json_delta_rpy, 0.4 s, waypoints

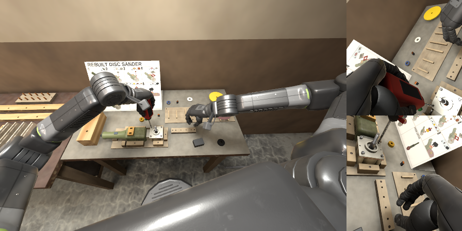R 357 -221 112, 0 0 -100, 82 57 1, 13, tips 15 33 125, 24 61 126, 7 61 125, -9 41 66, -21 39 59. L 420 -15 219, 1 1 -100, -70 72 0, 36, tips 15 -21 124, 21 -72 126, 4 -72 125, -13 -70 122, -28 -67 109. Base. Head -17 53. Camera 65 -24 641, 56 -18 -81, -30 -95 0

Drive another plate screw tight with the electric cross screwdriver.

{"right": {"position": {"x": -0.2, "y": 0.2, "z": 0.1}, "grip": 0.14, "thumb": {"thumb_x": 0.1, "thumb_y": 0.2, "thumb_z": 0.0}, "index": {"index_x": 0.0, "index_y": 0.6, "index_z": 0.0}, "middle": {"middle_x": 0.0, "middle_y": 0.1, "middle_z": 0.0}, "ring": {"ring_x": 0.0, "ring_y": 0.0, "ring_z": 0.1}, "little": {"little_x": 0.2, "little_y": 0.0, "little_z": -0.2}}, "left": {"position": {"x": -0.3, "y": 0.1, "z": -8.5}, "rotation": {"roll": 0.1, "pitch": 0.1, "yaw": -0.5}, "grip": 0.22, "thumb": {"thumb_x": 0.9, "thumb_y": -36.9, "thumb_z": -14.0}, "index": {"index_x": -0.7, "index_y": 20.9, "index_z": -6.1}, "middle": {"middle_x": 0.9, "middle_y": 11.7, "middle_z": -3.6}, "ring": {"ring_x": 0.1, "ring_y": 6.3, "ring_z": -1.7}}, "base": {"forward": 0.0, "left": 0.1, "turn_left": 0.0}}
